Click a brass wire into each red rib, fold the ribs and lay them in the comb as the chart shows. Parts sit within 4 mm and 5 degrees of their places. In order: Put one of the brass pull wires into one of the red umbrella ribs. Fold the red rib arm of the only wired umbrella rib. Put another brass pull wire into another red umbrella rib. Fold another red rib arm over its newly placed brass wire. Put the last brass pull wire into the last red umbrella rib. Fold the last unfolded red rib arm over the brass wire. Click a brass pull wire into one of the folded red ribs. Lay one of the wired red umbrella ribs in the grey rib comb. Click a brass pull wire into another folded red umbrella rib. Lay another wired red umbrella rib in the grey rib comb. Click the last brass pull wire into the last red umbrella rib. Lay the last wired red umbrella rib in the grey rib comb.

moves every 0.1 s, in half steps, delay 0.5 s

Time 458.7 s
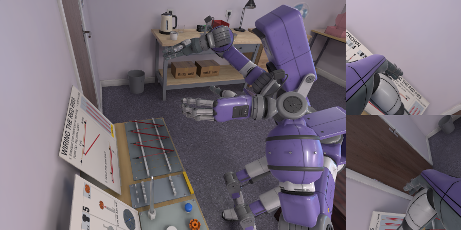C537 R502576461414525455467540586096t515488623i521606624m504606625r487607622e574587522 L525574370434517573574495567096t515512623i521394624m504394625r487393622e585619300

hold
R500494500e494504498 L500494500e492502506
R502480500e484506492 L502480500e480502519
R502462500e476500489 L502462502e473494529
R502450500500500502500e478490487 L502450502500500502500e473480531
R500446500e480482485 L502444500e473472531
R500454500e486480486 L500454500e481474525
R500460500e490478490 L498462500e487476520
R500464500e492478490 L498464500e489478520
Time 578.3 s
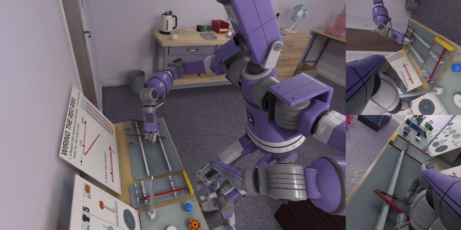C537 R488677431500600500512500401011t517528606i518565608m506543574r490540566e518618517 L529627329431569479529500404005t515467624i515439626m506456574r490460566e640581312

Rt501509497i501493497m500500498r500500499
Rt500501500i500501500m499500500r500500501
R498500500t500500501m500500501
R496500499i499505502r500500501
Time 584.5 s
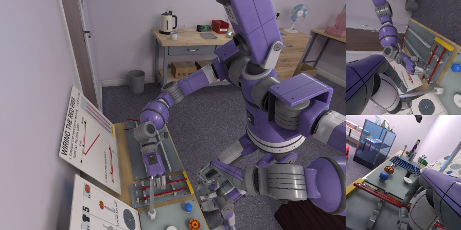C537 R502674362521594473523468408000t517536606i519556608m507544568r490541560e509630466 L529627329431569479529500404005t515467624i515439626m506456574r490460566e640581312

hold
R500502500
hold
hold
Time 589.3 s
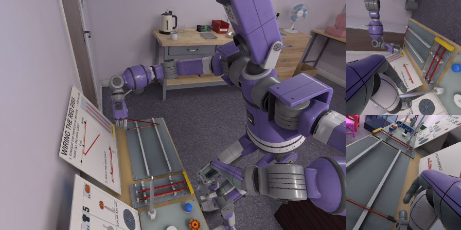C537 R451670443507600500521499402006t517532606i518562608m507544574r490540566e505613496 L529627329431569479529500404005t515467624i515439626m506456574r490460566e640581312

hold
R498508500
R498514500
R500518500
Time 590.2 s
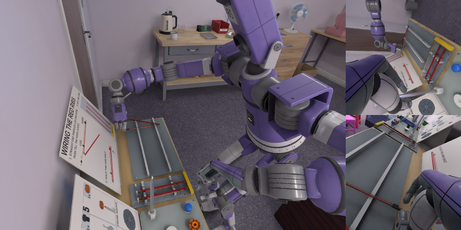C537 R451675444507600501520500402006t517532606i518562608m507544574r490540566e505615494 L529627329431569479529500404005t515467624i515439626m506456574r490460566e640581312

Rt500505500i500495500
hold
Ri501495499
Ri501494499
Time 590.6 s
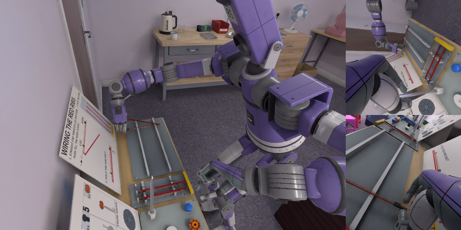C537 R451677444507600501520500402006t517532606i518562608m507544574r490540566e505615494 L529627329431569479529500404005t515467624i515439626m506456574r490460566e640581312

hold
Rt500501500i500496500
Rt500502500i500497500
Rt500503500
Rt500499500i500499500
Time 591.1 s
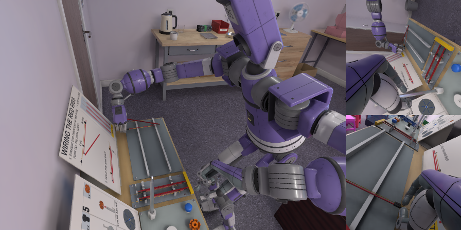C537 R451677444507600501520500402000t517537606i519556608m507544574r490540566e505615494 L529627329431569479529500404005t515467624i515439626m506456574r490460566e640581312

Rt501502498i501497498m500500499r500500499
Rm500500497r500500497
Rt501503498i501497498
Rm500500497r500500497
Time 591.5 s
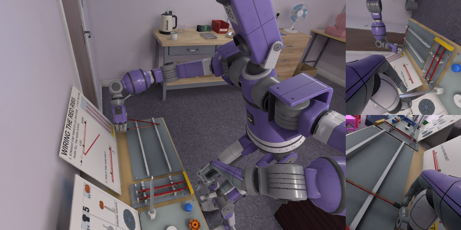C537 R451677444507600501520500402000t517538607i519553608m507544574r490540566e505615494 L529627329431569479529500404005t515467624i515439626m506456574r490460566e640581312

R500500500499500504500m500500497r500500497
R500496502496500512500t500503499m500500497
R504496503493500517500m500500497r500501498
R506496503493500519500
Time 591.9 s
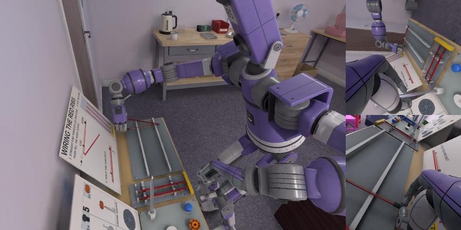C537 R451677444507600501520500402000t518537606i520552608m507544572r490541563e505615494 L529627329431569479529500404005t515467624i515439626m506456574r490460566e640581312

R508500501496500514500
R508500501
R508500501
R508500503
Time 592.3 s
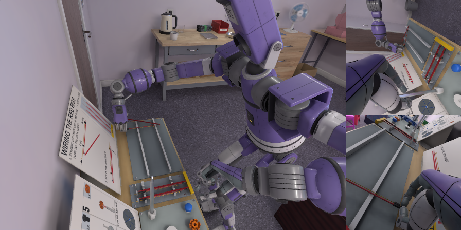C537 R450676444500600499520499402000t518537606i520552608m507544568r490541560e507616499 L529627329431569479529500404005t515467624i515439626m506456574r490460566e640581312

R510500504
R512502504
R514502504i500496498m500500499r500500499
hold
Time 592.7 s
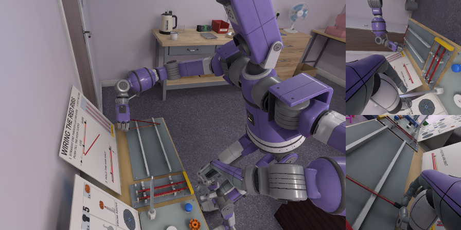C537 R452676444493600498520499402000t517537606i520552608m507544567r490542560e509616504 L529627329431569479529500404005t515467624i515439626m506456574r490460566e640581312

Rt500502499
hold
hold
R504502501t500499501i500498498m500500501r500500501
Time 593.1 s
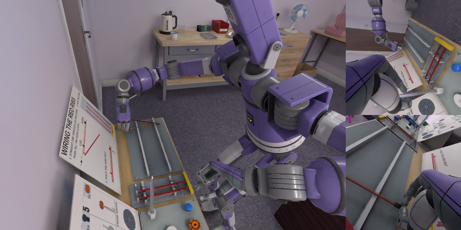C537 R452676445493600497520499402000t518539606i519553608m507544567r490542559e510616505 L529627329431569479529500404005t515467624i515439626m506456574r490460566e640581312

R500502500t499490503i499509499m500500502r500499503
Rt497481503i497520500m500500504r500499506
R500500500t498479501i497522499r500499506
R498500500t499486500i498516499m499500506
Rt500493499
R500492500
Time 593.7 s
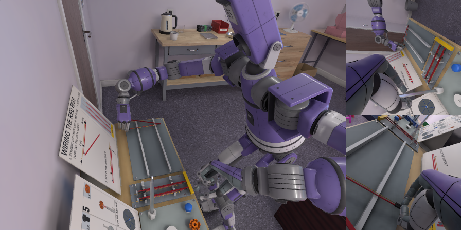C537 R452676445493600497520499402000t517540606i519553609m507544567r490541559e509616505 L529627329431569479529500404005t515467624i515439626m506456574r490460566e640581312

R502486500m500500501
R508478503
R519474509500504498500e509482532
R541480521500506498500
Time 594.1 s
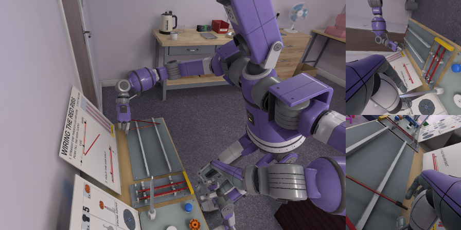C537 R452676445494600498520499402027t515518608i516577608m506544572r490540566e509616504 L529627329431569479529500404005t515467624i515439626m506456574r490460566e640581312

R564490530501510496500
R577496536501510494500t501500500
R577496536501510492500
R576498534501510492500
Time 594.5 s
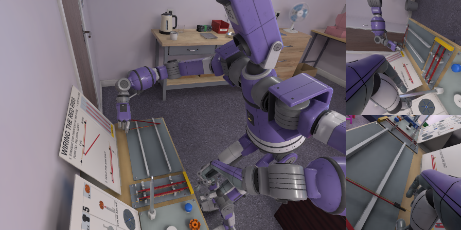C537 R453673445494600498520499402030t515516607i516578607m506544574r490540566e510614508 L529627329431569479529500404005t515467624i515439626m506456574r490460566e640581312

R566500531501510494500
R547510522501508496500
R530518515
R513516506
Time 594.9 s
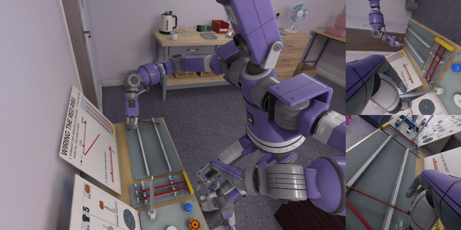C537 R467671451496600499513500401030t516516607i516578607m506544574r490540566e519612523 L529627329431569479529500404005t515467624i515439626m506456574r490460566e640581312

R504508503500500498500
hold
hold
R498510500500498500500
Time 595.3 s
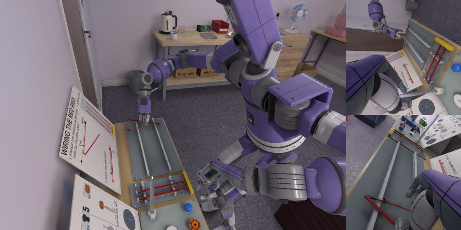C537 R479672457499600500507500400030t516517607i516578607m506544574r490540566e527609531 L529627329431569479529500404005t515467624i515439626m506456574r490460566e640581312

R498518500500496500500e495502495
R500522500500494500500e493502493
R498516500
R500510500500498500500
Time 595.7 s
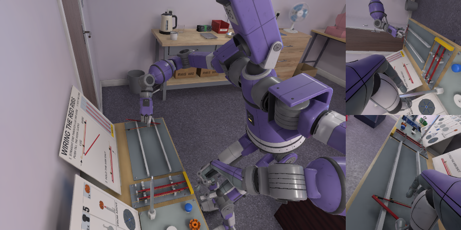C537 R480673457500600500507500400030t516517607i516578607m506544574r490540566e527610531 L529627329431569479529500404005t515467624i515439626m506456574r490460566e640581312

hold
hold
hold
Rt501507499i501494500
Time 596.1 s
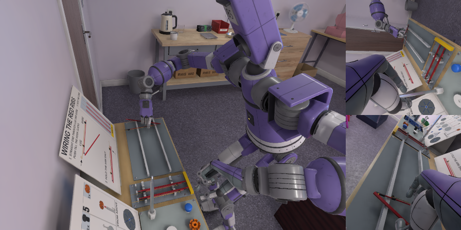C537 R480677457500600500510500400030t516517607i516578607m506544574r490540566e526610530 L529627329431569479529500404005t515467624i515439626m506456574r490460566e640581312

Rt501512499i501489500
Rt501512499i501488500
Ri501489500
Ri500495500
Rt500502500i500496500
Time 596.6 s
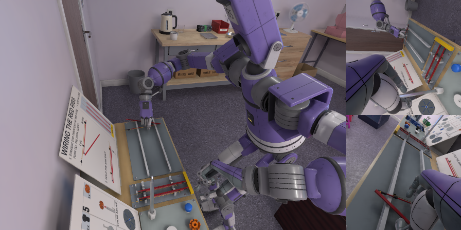C537 R480677457500600500510500401028t516518607i516577608m506544574r490540566e526611529 L529627329431569479529500404005t515467624i515439626m506456574r490460566e640581312

Rt500496500i501497499
Rt500503498i502490496m500500498r500500498
Rt500502500i500499500m500500501r500500501
Rt500504499i500497499m500500499r499500500
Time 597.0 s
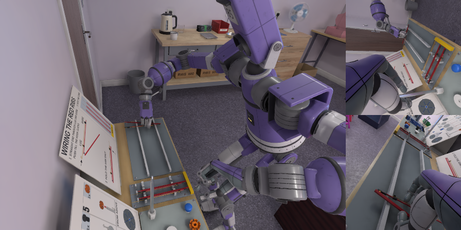C537 R480677457500600500510500401009t517530606i518564608m506544574r490540566e526611529 L529627329431569479529500404005t515467624i515439626m506456574r490460566e640581312

R498500500t500501501i499505502m500500501r500500501
R494500499t500500501
R490500498
R484500498
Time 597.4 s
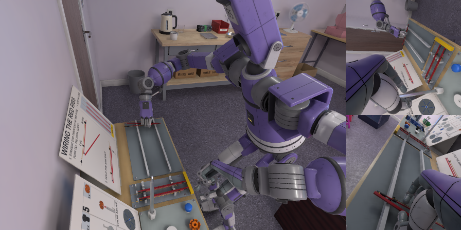C537 R480677457500600500510500401004t517531605i519557606m506543573r490540565e526611529 L529627329431569479529500404005t515467624i515439626m506456574r490460566e640581312

R480500497
R478500497
R478500499
R478500499
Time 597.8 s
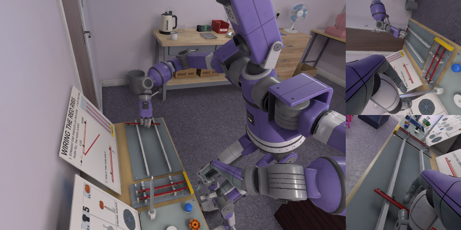C537 R479677457500600500510500401005t517532606i518562608m506543574r490540566e525611529 L529627329431569479529500404005t515467624i515439626m506456574r490460566e640581312

R480500497
R480500497
R486500498
R492500499
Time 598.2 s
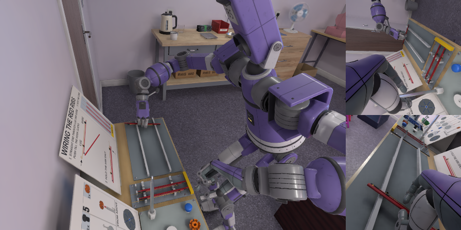C537 R474677457500600500510500401006t517532607i518562608m506543574r490540566e523612526 L529627329431569479529500404005t515467624i515439626m506456574r490460566e640581312

hold
R500500500
hold
hold
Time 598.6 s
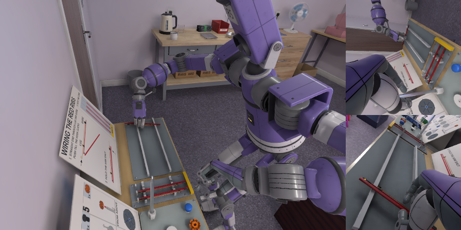C537 R471677456500600500510500401006t517532607i518562608m506543574r490540566e521613524 L529627329431569479529500404005t515467624i515439626m506456574r490460566e640581312

R499500504500506500500t500505500i500495500
R499500506500512500500
Ri500495500
Rt500498500i500499500
Rt500499499i500498499m500500499r500500499
Rm500500497r500500497
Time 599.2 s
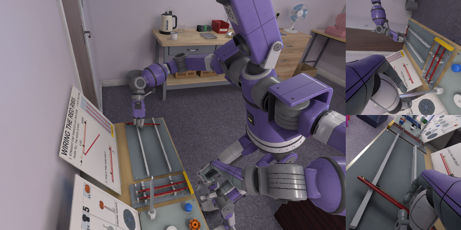C537 R470677456500600500510500400005t517532607i518562608m506543574r490540566e521613524 L529627329431569479529500404005t515467624i515439626m506456574r490460566e640581312

Rt501501499i501497499m500500497
Rt501502499m500500497r500500497
Rm500500497r500501498
Ri500498499r500501498
